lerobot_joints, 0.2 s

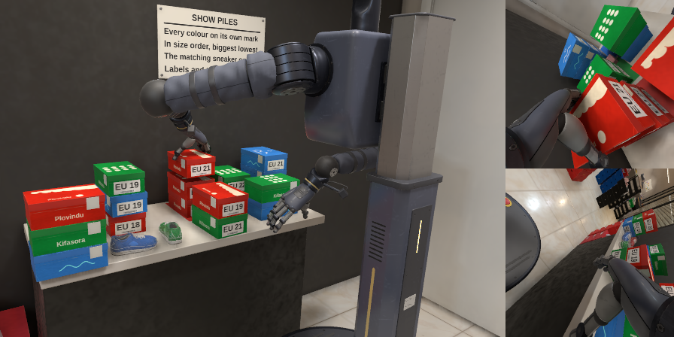R joints 25 34 -88 119 8 -51 -11, 274 10 24, 40 -4 -91, -9 99 -9, 96, tips 15 -25 115, 21 119 116, 4 120 117, -13 120 113, -27 112 96. L joints 70 45 -81 82 95 -47 -71, 625 190 194, 41 8 -91, 0 100 9, 96, tips 14 16 120, 21 -109 121, 4 -107 125, -12 -106 122, -28 -101 104. Torso joints 654. Base. Camera -664 855 508, 78 -57 -23, -58 -81 4
{"right_j1.pos": 24.8, "right_j2.pos": 33.6, "right_j3.pos": -88.0, "right_j4.pos": 118.8, "right_j5.pos": 8.5, "right_j6.pos": -51.2, "right_j7.pos": -10.8, "right_grip.pos": 100, "right_thumb_x.pos": 15.1, "right_thumb_y.pos": -25.3, "right_thumb_z.pos": 115.4, "right_index_x.pos": 21.2, "right_index_y.pos": 118.7, "right_index_z.pos": 116.2, "right_middle_x.pos": 4.4, "right_middle_y.pos": 119.5, "right_middle_z.pos": 117.1, "right_ring_x.pos": -12.8, "right_ring_y.pos": 119.7, "right_ring_z.pos": 113.3, "right_little_x.pos": -27.2, "right_little_y.pos": 112.4, "right_little_z.pos": 96.3, "left_j1.pos": 69.9, "left_j2.pos": 45.3, "left_j3.pos": -81.4, "left_j4.pos": 82.3, "left_j5.pos": 95.3, "left_j6.pos": -47.2, "left_j7.pos": -70.5, "left_grip.pos": 100, "left_thumb_x.pos": 14.1, "left_thumb_y.pos": 16.3, "left_thumb_z.pos": 120.0, "left_index_x.pos": 20.7, "left_index_y.pos": -109.4, "left_index_z.pos": 120.9, "left_middle_x.pos": 4.4, "left_middle_y.pos": -106.8, "left_middle_z.pos": 125.1, "left_ring_x.pos": -12.0, "left_ring_y.pos": -106.2, "left_ring_z.pos": 121.7, "left_little_x.pos": -27.6, "left_little_y.pos": -100.6, "left_little_z.pos": 104.2, "t1.pos": 654.3, "forward.pos": 0.0, "left.pos": 0.0, "turn_left.pos": 0.0}

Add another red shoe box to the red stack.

{"right_j1.pos": 24.7, "right_j2.pos": 33.6, "right_j3.pos": -88.0, "right_j4.pos": 118.8, "right_j5.pos": 8.4, "right_j6.pos": -51.2, "right_j7.pos": -10.8, "right_grip.pos": 99, "right_thumb_x.pos": 15.4, "right_thumb_y.pos": -25.0, "right_thumb_z.pos": 115.0, "right_index_x.pos": 21.3, "right_index_y.pos": 118.6, "right_index_z.pos": 116.3, "right_middle_x.pos": 4.5, "right_middle_y.pos": 120.4, "right_middle_z.pos": 117.0, "right_ring_x.pos": -12.8, "right_ring_y.pos": 119.8, "right_ring_z.pos": 113.3, "right_little_x.pos": -28.0, "right_little_y.pos": 114.7, "right_little_z.pos": 93.8, "left_j1.pos": 69.0, "left_j2.pos": 45.2, "left_j3.pos": -81.3, "left_j4.pos": 81.7, "left_j5.pos": 95.4, "left_j6.pos": -46.7, "left_j7.pos": -71.4, "left_grip.pos": 98, "left_thumb_x.pos": 12.1, "left_thumb_y.pos": 10.5, "left_thumb_z.pos": 121.2, "left_index_x.pos": 20.6, "left_index_y.pos": -104.8, "left_index_z.pos": 122.5, "left_middle_x.pos": 4.5, "left_middle_y.pos": -100.0, "left_middle_z.pos": 126.1, "left_ring_x.pos": -11.9, "left_ring_y.pos": -101.4, "left_ring_z.pos": 123.0, "left_little_x.pos": -28.3, "left_little_y.pos": -103.3, "left_little_z.pos": 102.4, "t1.pos": 654.3, "forward.pos": 0.0, "left.pos": 0.0, "turn_left.pos": 0.0}
